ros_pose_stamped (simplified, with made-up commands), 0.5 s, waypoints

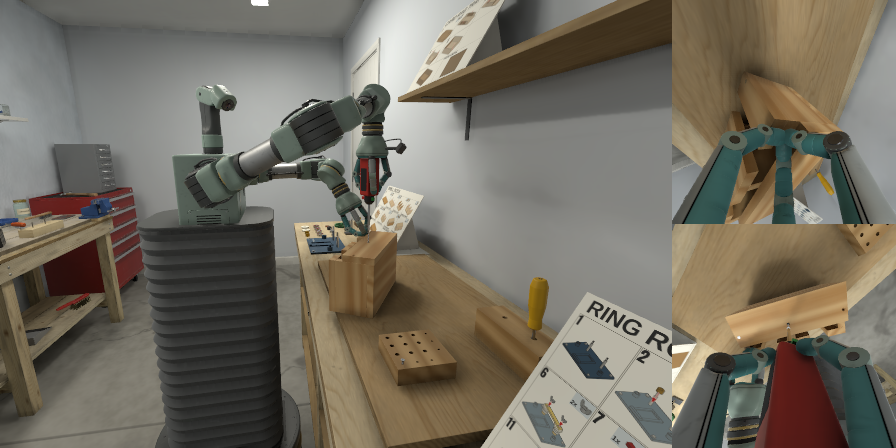R 493 -232 348, 0 1 -100, -98 -20 0, 32, tips 0 -17 144, 27 8 143, -23 13 145. L 506 -107 183, 42 -32 -85, 87 43 26, 0, tips 0 6 141, 6 -2 139, -4 -3 141. Base. Camera 221 -1138 462, 18 96 -22, 98 -18 -1
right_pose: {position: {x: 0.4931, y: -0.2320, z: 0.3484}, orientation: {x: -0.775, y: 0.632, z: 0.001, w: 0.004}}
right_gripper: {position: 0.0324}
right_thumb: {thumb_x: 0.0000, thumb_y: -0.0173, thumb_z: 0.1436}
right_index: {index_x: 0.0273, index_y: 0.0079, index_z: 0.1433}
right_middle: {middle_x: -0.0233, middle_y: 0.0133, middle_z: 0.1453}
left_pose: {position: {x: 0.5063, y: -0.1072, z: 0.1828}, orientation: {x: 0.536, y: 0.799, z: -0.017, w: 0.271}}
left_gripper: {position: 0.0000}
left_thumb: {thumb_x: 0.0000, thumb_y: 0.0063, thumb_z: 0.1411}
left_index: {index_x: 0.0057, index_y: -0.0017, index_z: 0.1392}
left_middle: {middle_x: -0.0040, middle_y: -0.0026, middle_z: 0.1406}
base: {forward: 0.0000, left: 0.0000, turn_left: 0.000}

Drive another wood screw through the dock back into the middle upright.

right_pose: {position: {x: 0.4921, y: -0.2318, z: 0.3234}, orientation: {x: -0.775, y: 0.632, z: 0.001, w: 0.003}}
right_gripper: {position: 0.0173}
right_thumb: {thumb_x: 0.0000, thumb_y: 0.0170, thumb_z: 0.1171}
right_index: {index_x: -0.0141, index_y: -0.0096, index_z: 0.1124}
right_middle: {middle_x: 0.0233, middle_y: -0.0117, middle_z: 0.1013}
left_pose: {position: {x: 0.5057, y: -0.1070, z: 0.1833}, orientation: {x: 0.536, y: 0.799, z: -0.017, w: 0.271}}
left_gripper: {position: 0.0045}
left_thumb: {thumb_x: 0.0000, thumb_y: 0.0135, thumb_z: 0.1440}
left_index: {index_x: 0.0114, index_y: -0.0040, index_z: 0.1441}
left_middle: {middle_x: -0.0076, middle_y: -0.0047, middle_z: 0.1449}
base: {forward: 0.0000, left: 0.0001, turn_left: 0.000}
